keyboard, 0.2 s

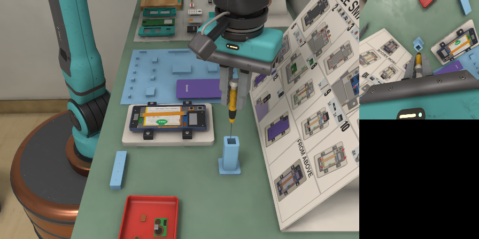R 75 339 433, 0 100 0, -88 0 47, 15. Camera 1364, -2 66 75, 100 3 0

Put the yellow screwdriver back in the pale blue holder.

> f25 x15
